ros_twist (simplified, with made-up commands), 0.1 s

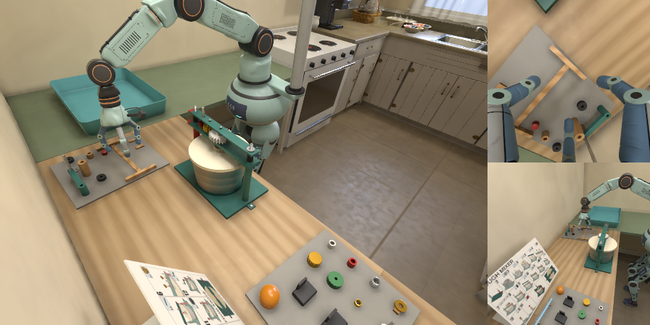R 642 49 113, 4 22 -97, 95 30 11, 97, tips 0 -57 146, 49 28 146, -48 28 146. Base. Camera 828 817 661, -55 -53 -64, -74 67 7

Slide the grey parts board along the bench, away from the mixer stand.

twist: {linear: {x: -0.049, y: -0.055, z: 0.018}, angular: {x: 0.00, y: 0.28, z: -1.32}}
gripper: {position: 0.097}
thumb: {thumb_x: 0.000, thumb_y: 0.000, thumb_z: 0.000}
index: {index_x: 0.000, index_y: 0.000, index_z: 0.000}
middle: {middle_x: 0.000, middle_y: 0.000, middle_z: 0.000}
cmd_vel: {linear: {x: 0.000, y: 0.000}, angular: {z: 0.00}}
